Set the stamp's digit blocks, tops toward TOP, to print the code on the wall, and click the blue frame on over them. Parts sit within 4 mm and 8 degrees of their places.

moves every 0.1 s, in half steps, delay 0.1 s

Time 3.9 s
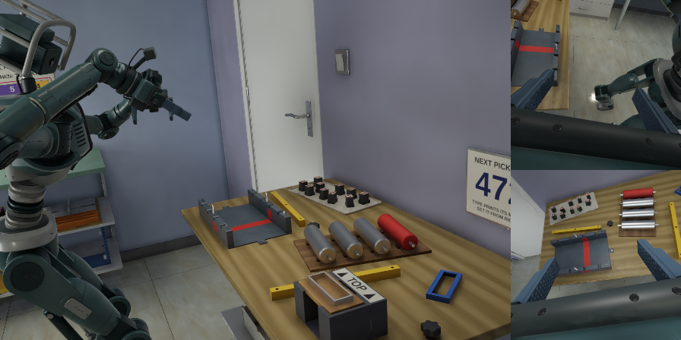C515 R451538541569562536542505409110e375532465 L409555646512557419401499485110e345567712

hold
B501499500
B502496502
B505491504
B507485505
B510481506
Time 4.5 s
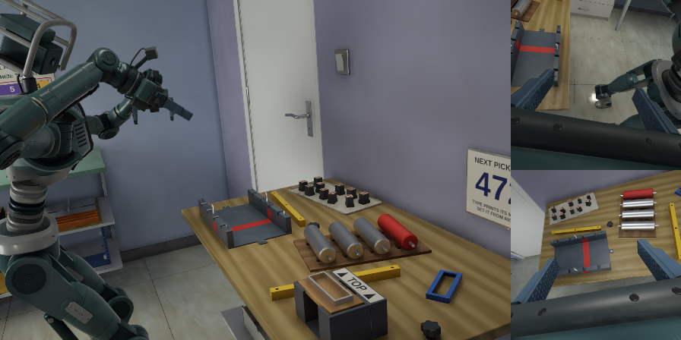C515 R454537541569562536543505410110e379532463 L410555645512557419401499484110e347567710

B512477508
B514474510
B516470511
B518467512
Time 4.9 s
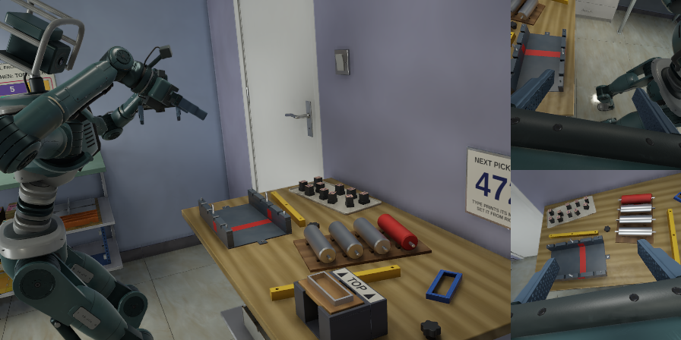C515 R462537538568563538544505411110e388532459 L417555641514557419402499482110e351567706

B519465513
B519464514
B520463514
B521461514
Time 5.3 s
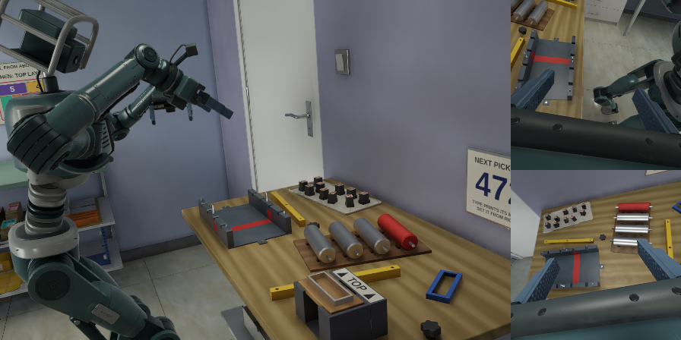C515 R478538533567563540548505412110e407532452 L428555635517557420402499478110e360567697

B521461514
B520462514
B520463514
B519465513
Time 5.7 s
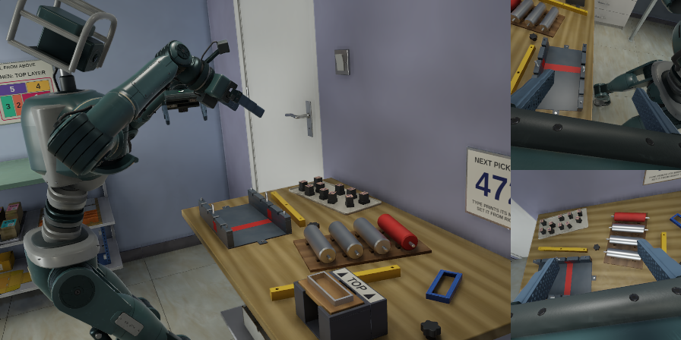C515 R497538528565563543552505415110e432532443 L443555628521557421404499474110e373567685

B518467512
B516470511
B514473510
B512476509
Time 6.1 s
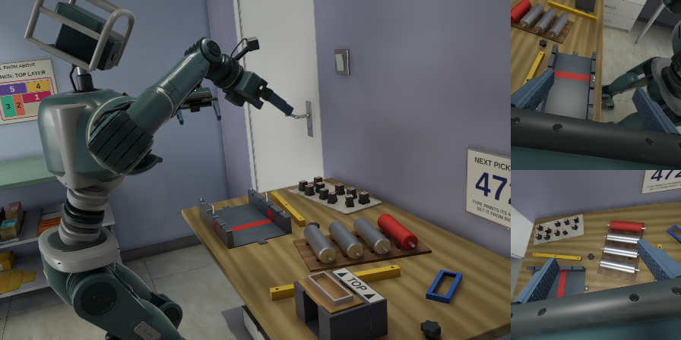C515 R510538526564563545554505416110e445532439 L453555623523557421404499471110e380567680

B510480507
B508485506
B506490504
B503494502
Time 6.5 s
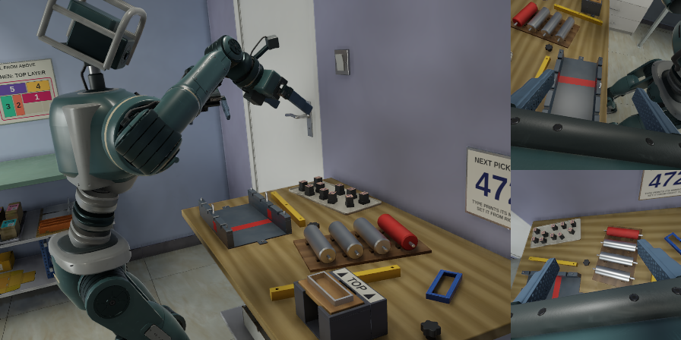C515 R519538524562563547556505418110e457532435 L460555620525557422405499469110e386567675

hold
hold
hold
hold
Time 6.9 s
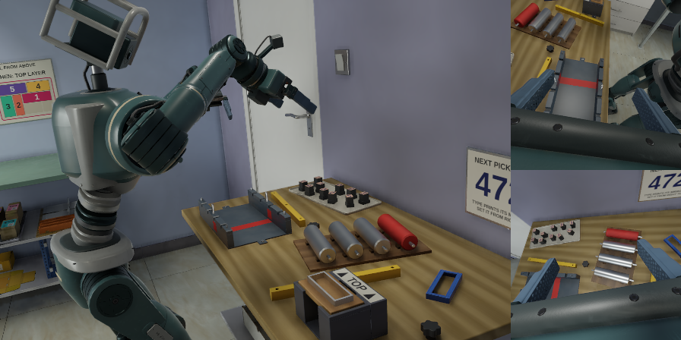C515 R521538523562562547557505418110e458532435 L461555620525557422405499468110e387567674

hold
hold
hold
R502510518500500500460 L498508518500488500500
R505524540500500500460 L493518542502472500500
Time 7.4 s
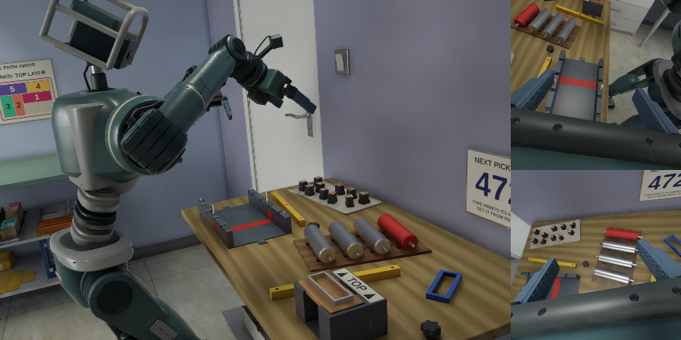C515 R521538524563562547556505418110e460532435 L461555620526557422405499468110e386567674

R509542568498500502460 L487530574502452502500
R511554590498502502500 L482540598504438502500
R512562600498502502500 L480546610504430502500
R514562600498502502460 L480546614504428502500
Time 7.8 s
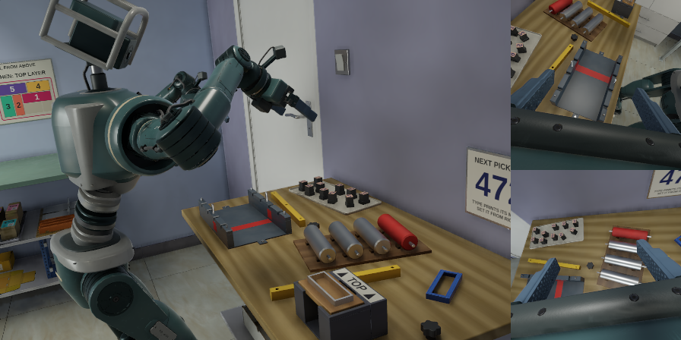C515 R522545536562564546556505417104e476534441 L458561633547559434420498441110e369567676

R514564604498502504460e632600630 L476548620504424504500
R514568612498502504460e602580632 L472550628504418506500
R512568618496502502460e578564631 L470550626502420506500
R512570616496502502468 L468544617502424504500
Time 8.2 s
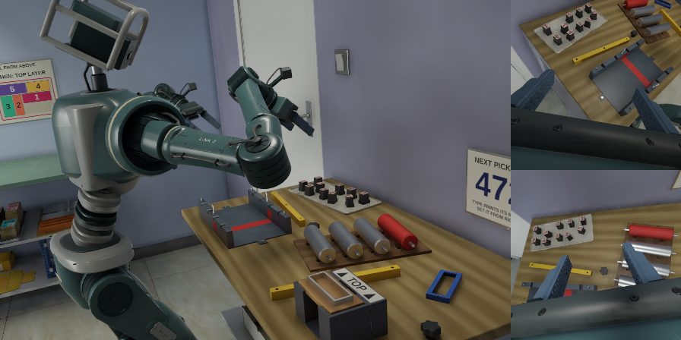C515 R526559558561566543555504417068e503553466 L454571658573562471463499407110e342557672

R514572616 L474536592502440504500
R514572614496500502500 L483524562502458502500
R514570614496500502500 L491512534502476500500
R514570616496500502500 L496506514
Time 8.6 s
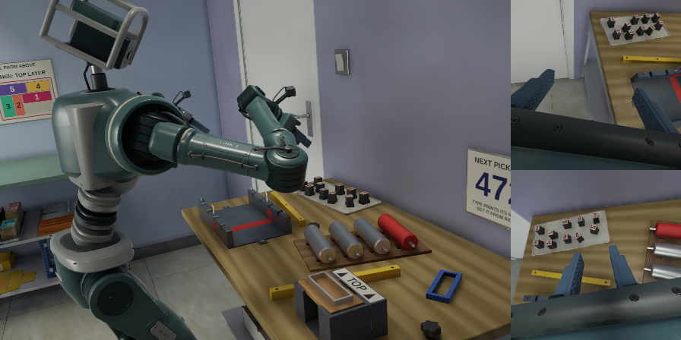C515 R529575585560569540554503416036e512567498 L448579679577564507509500400110e331547668

R514572616498500502500
R516572614498500502500 L500500500
R516572614496500502500
R516572614496500502500
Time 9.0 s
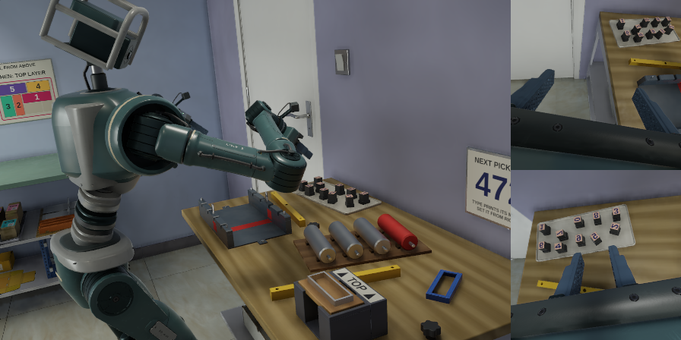C515 R533590609559571538553502415036e510573520 L448579680576564509511501401110e331546668

R514572614498500502500e478494600
R514570614498500502500e478472600
R516568606498500502500e472466600
R514568594498500504500e462472595
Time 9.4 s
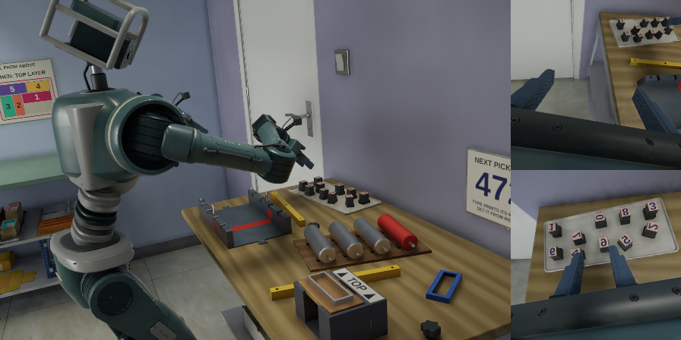C515 R535603630559573536552500414036e506571536 L448579680576564509511501401110e331546668

R513560564
R507548532500500502500
R504532508e492500512
R504514502e500496502
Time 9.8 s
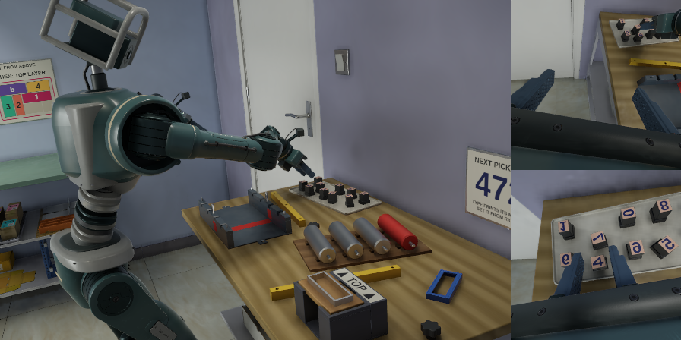C515 R537616644558574534551500414036e499569552 L448579680577564509511500401110e331546668

R504502500
hold
hold
R500514498
R496532500
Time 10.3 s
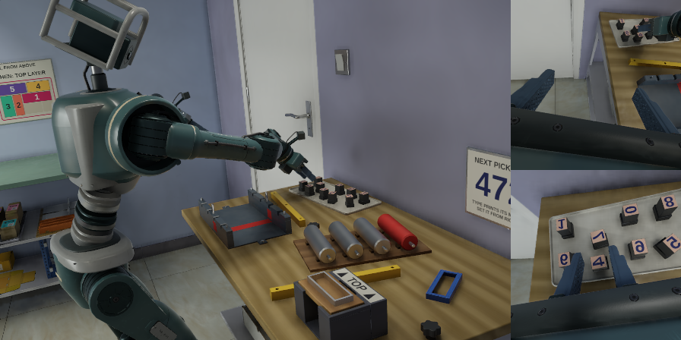C515 R537618645557574534551500414036e499569552 L448579680577564509511500401110e331547668

R496544500e492506508
R496544500e494500508
R500528500e496502506
hold
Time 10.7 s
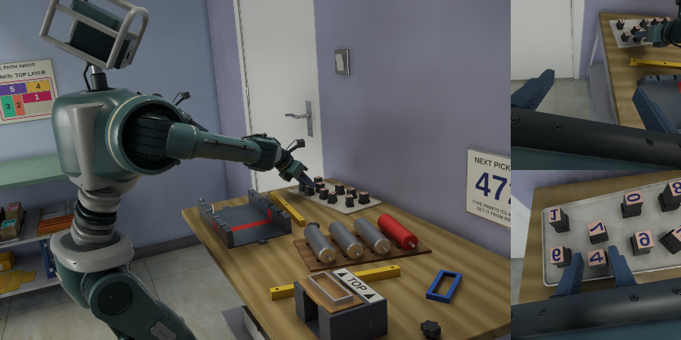C515 R537626645558574534551500414036e497570553 L448579680577564509511500401110e331547668

hold
hold
R500500500500500500464
hold
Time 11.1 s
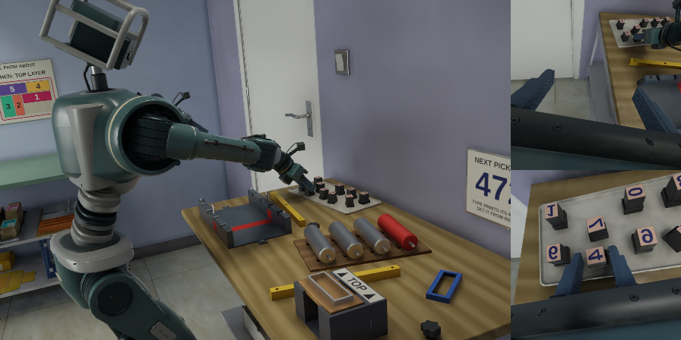C515 R537627645557574534551500414034e497570553 L448579680577564509511500401110e331547668

hold
hold
hold
R500486500500502500500
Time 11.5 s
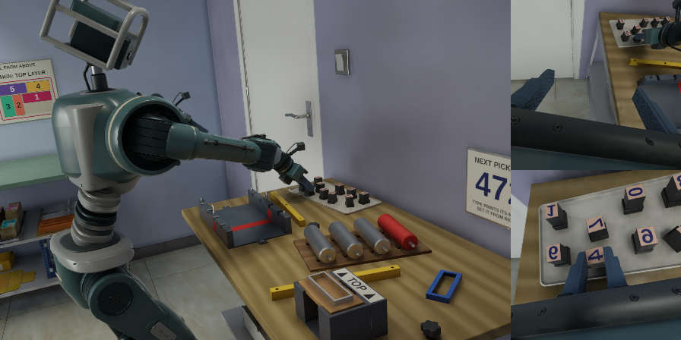C515 R537627645558574534551500414023e497570553 L448579680577564509511500401110e331547668

R500466498500506500500
R502436486500512500500
R503414468500518500500
R503410436500522500500
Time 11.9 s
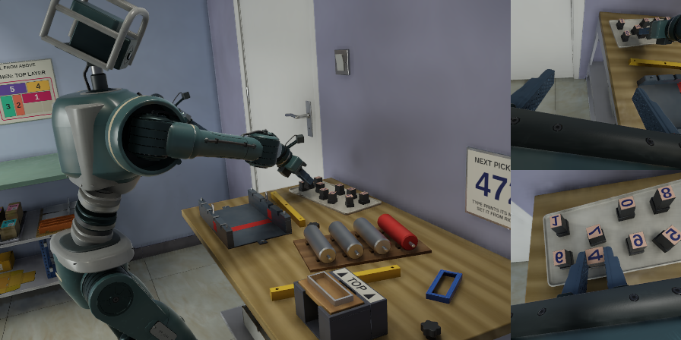C515 R537618643559574531546500411023e499568553 L448579680577564509511500401110e331547668

R502424402500526500500
R500442378500530500500
R500456370500532500500
R498470366500532500500
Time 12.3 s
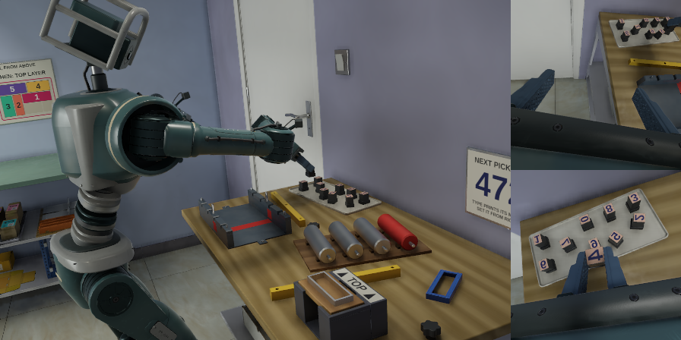C515 R537602618565574518526500403023e510561535 L448579680577564508511500401110e331547668

R498478364500532500500e527486410
R498486360498532502500e523474410
R498488360498534502500e519460412
R498494360500534500500e511468412
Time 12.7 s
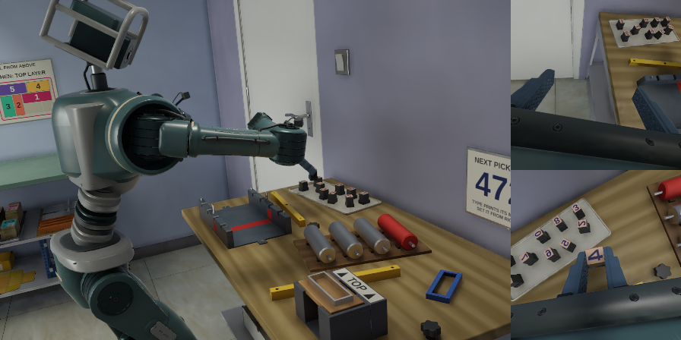C515 R536598590567574503504500400023e515556516 L448579680577564508511500401110e331546668

R498496360500534500500e506466406
R496498360498532502500e498472406
R496498360498532502500e490482402
R496502360500534500500e482490398
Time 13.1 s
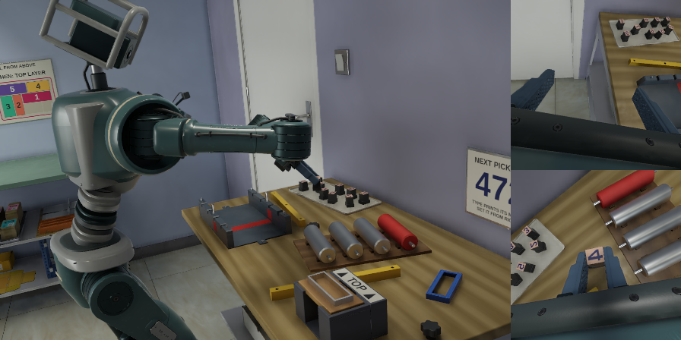C515 R535597561566574487481500402023e515551496 L448579680577564509511500401110e331546668

R496502358500534500500
R494500358498534500500
R494502358498532500500
R494502360500532500500
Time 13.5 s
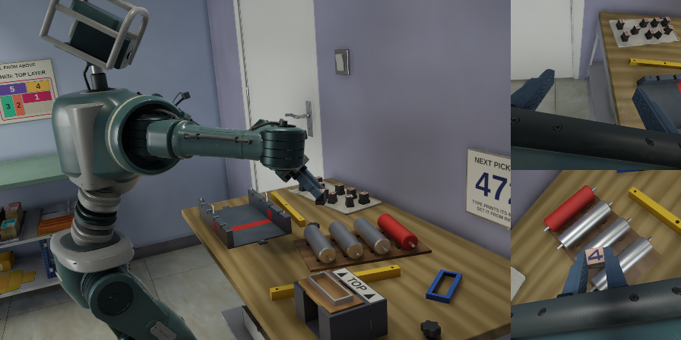C515 R534597536562574474461500408023e510550479 L448579680577564508511500401110e331546668

R494500360500532500500
R494498362498534500500
R492498362498532502500
R492498362498532502500
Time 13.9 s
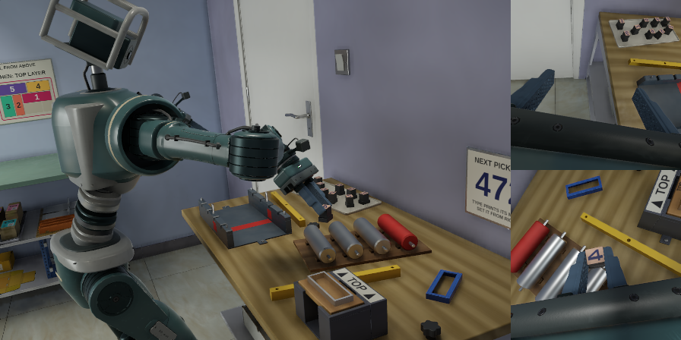C515 R532597503553574459438500421023e492546453 L448579680577564508511500401110e331546668

R492498362500532500500
R492496364500532500500
R492494364498532500500
R492492364498532500500e411484459
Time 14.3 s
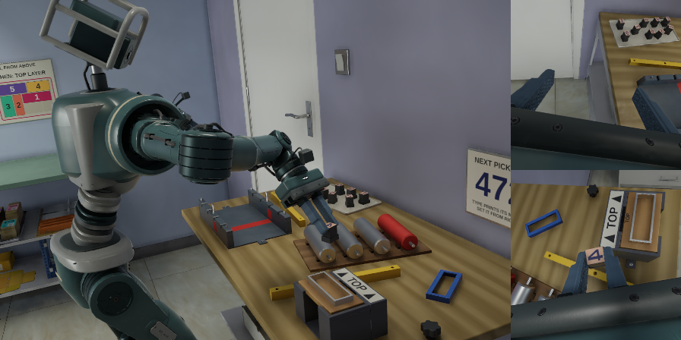C515 R531597474541575448422500438023e472540439 L448579680577564509511500401110e331546668

R492492364498532500500e417490467
R492498372500532500500
R492510388500530500500
R493524426498524500500
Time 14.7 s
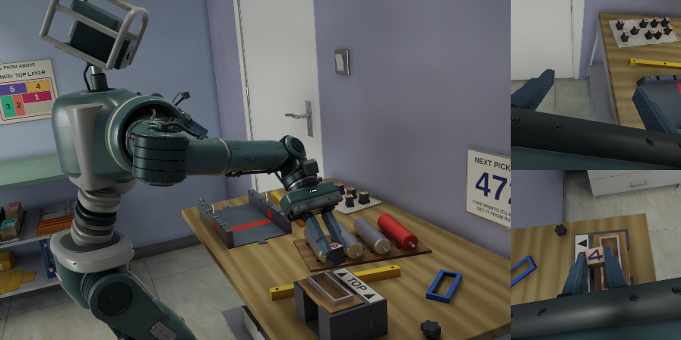C515 R529597448528575440410500457023e458538434 L448579680577564509511500401110e331547668

R497534466498514498500
R498528492500506498500
R498512500500502500500
hold
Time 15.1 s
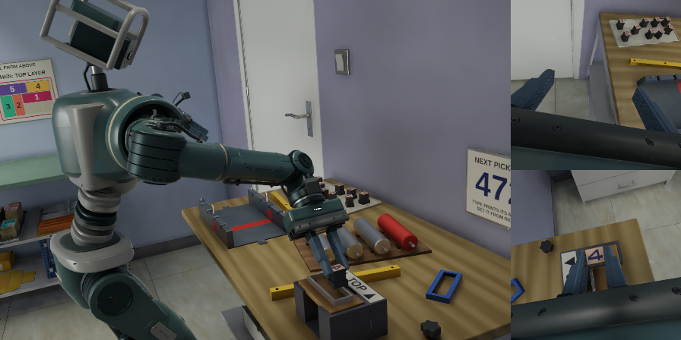C515 R528602443524574438407500464023e459538434 L448579680576564509511500401110e331547668

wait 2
R502504500
R502508500
R500510500502502500500
R500510500
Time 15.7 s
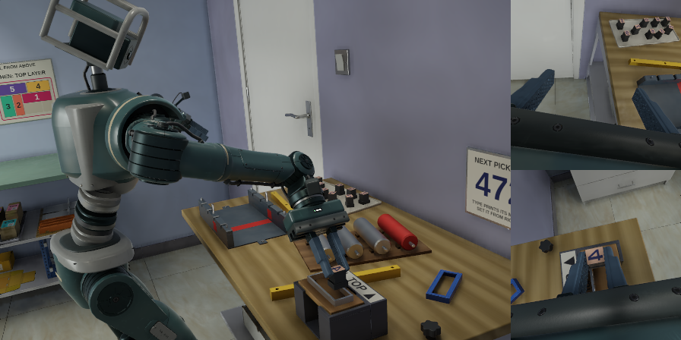C515 R528603443524574437407500464023e459538434 L448579680577564509511500401110e331547668

R500510500
R502510500
R502510498
R500510498
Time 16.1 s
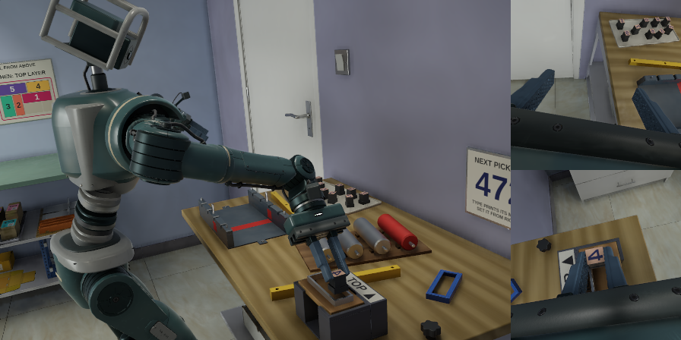C515 R528605443524575438406500465023e460538435 L448579680577564509511500401110e331547668

R498510500
R500510500
R500510500
R500510500
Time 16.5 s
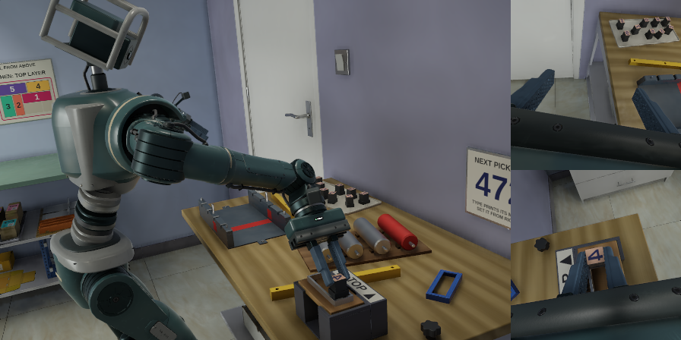C515 R529607443524575438406500465023e461538435 L448579680577564509511500401110e331547668

R500510500
R502510498
R500508498
hold
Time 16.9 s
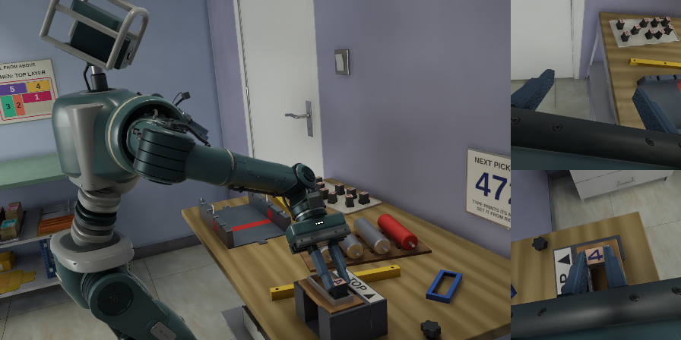C515 R529609443524575438406500465023e462538435 L448579680577564509511500401110e331547668

hold
hold
R500500500
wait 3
R500500500500500500513
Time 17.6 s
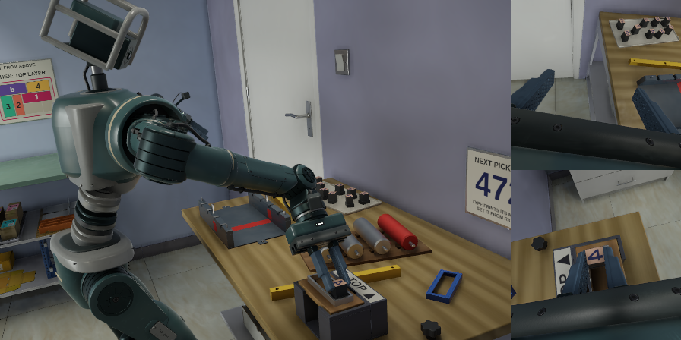C515 R529609443524575438406500465023e462538435 L448579680577564509511500401110e331547668

hold
hold
hold
R500498500
R500482500500496500500
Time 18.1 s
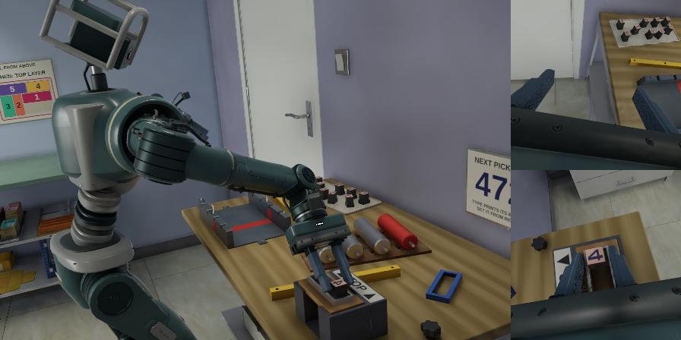C515 R529609443524575438406500465036e462538435 L448579680577564509511500401110e331547668

R502464506500490500500
R505456538500482498500
R511462574500474500500
R514480608500470500500
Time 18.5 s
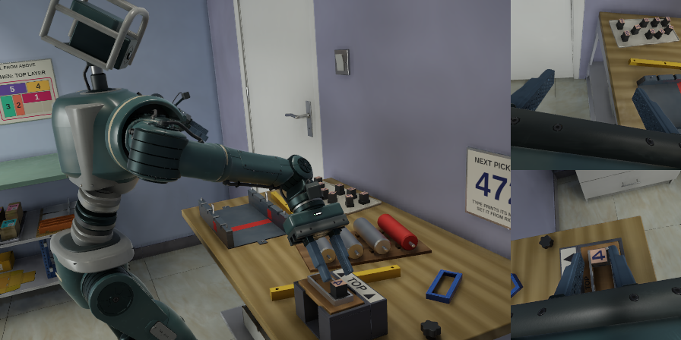C515 R529603446528575440409501458036e459537434 L448579680577564509511500401110e331547668

R516498626500468500500
R516506636500468500500
R516506636500468500500
R516506636502468500500
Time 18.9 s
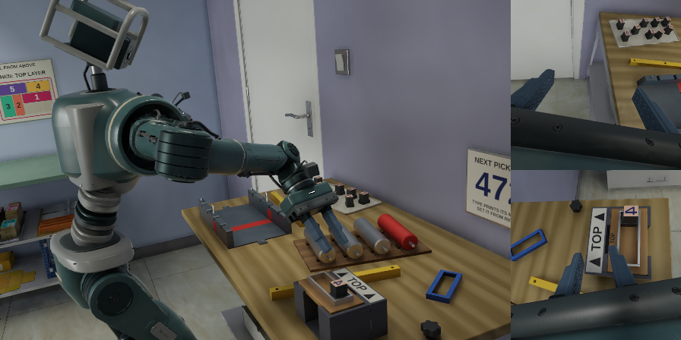C515 R533601474543574449423500436036e476541441 L448579680576564509511500401110e331547668

R514504636502468500500
R514504636500468500500
R514502636500468500500
R514502636500468500500e579526583
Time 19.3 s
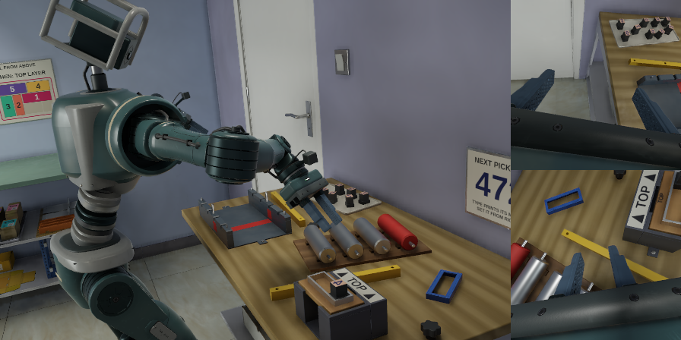C515 R535602499552574458437501422036e490546450 L448579680576564509511500401110e331547668

R514502636500468500500e573516589
R514502636500468500500e564514595
R512502636502468500500
R512502636502468500500
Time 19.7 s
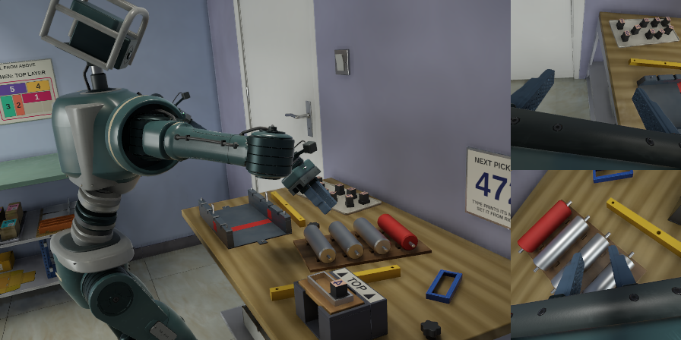C515 R538602527560574471457500410036e505550469 L448579680576564509511501401110e331547668

R512500636500468500500
R512500638500468500500
R510500638500468500500
R510502636500468500500
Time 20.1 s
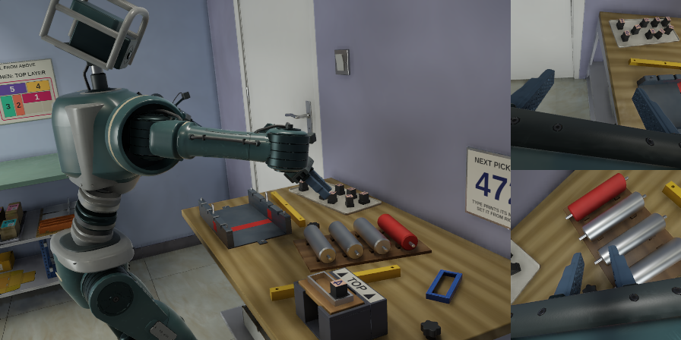C515 R541602560565575488482500402036e515554496 L448579680576564509511500401110e331547668

R510502636502466500500e508502592
R512504636502466500500e505496588
R510506634500468500500
R510506636500468500500
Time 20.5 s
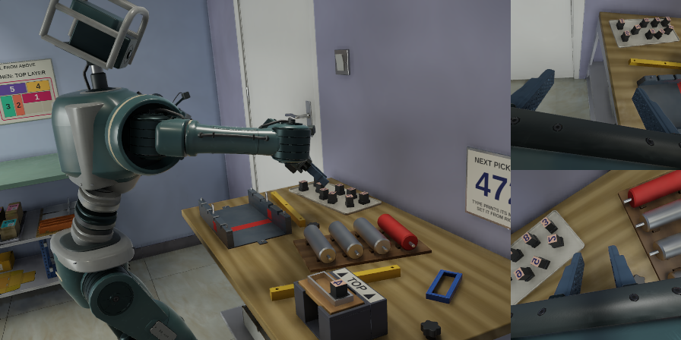C515 R544603588567575503505500400036e516555516 L448579680576564509511500401110e331547668

R510508636500468500500
R510512634500466500500
R510518634500466500500
R510526632502468500500
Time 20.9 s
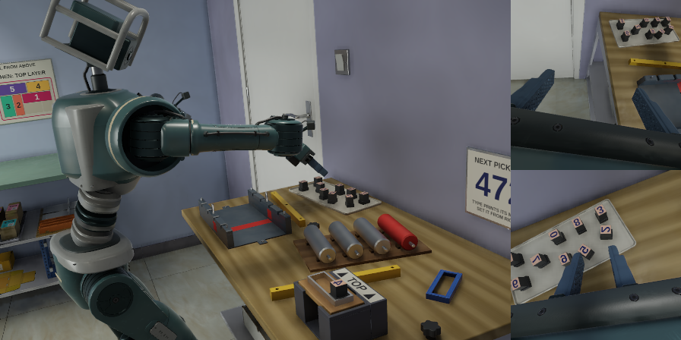C515 R545604614564575516525499403036e513556531 L448579680576564509511501401110e331547668

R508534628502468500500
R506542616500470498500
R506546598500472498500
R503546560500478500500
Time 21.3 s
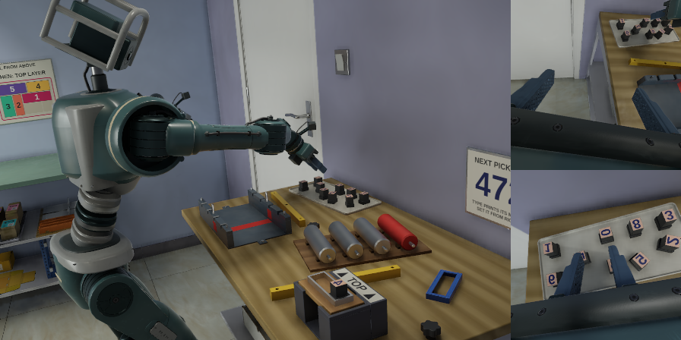C515 R547610641559575530546500411036e503559551 L448579680576564509511501401110e331547668

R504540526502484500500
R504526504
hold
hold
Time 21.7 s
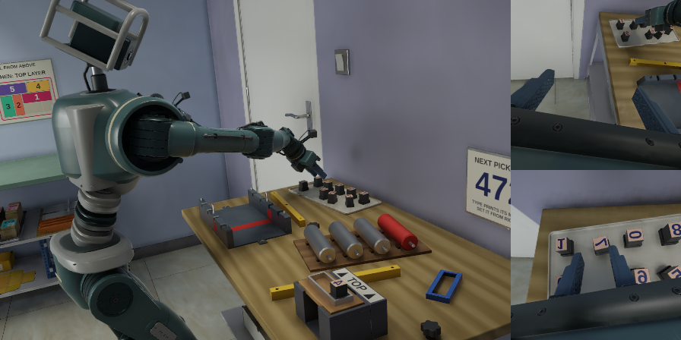C515 R547618649555574538556500417036e496563558 L448579680576564509511500401110e331547668

hold
hold
hold
R516496506504498494500
R532494513510498486500
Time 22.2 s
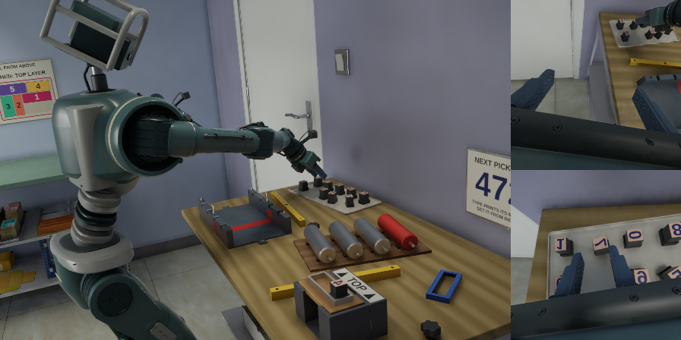C515 R548618649556574538556500417036e497563558 L448579680577564509511500401110e331547668

R536498513510498484500
R530502510510498486500
R518502506
R508500502502500496500
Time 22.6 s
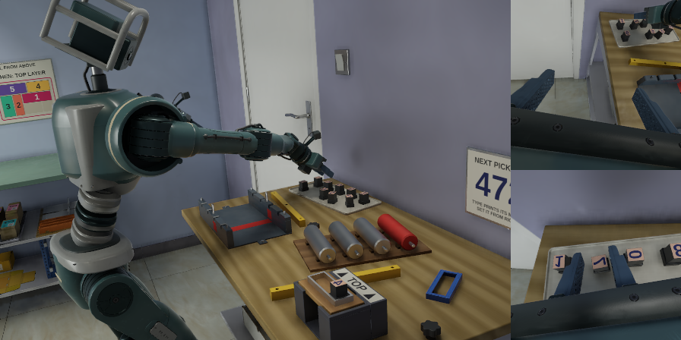C515 R555618651562565544557500418036e495565559 L448579680576564509511500401110e331547668

hold
R500500500
R500502500
R500516500
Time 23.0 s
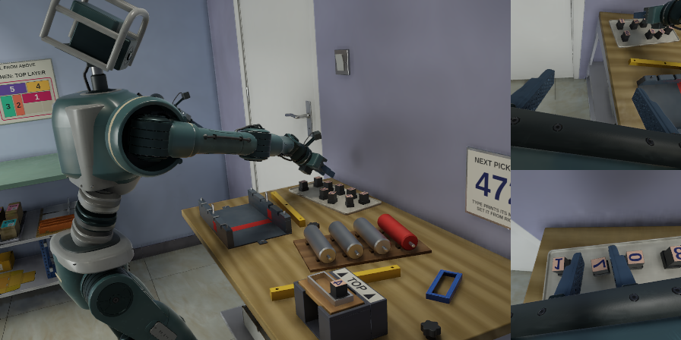C515 R555618652563564544557500418036e494565560 L448579680577564509511500401110e331547668

R500528500
R500534500
R500530500
R500518500
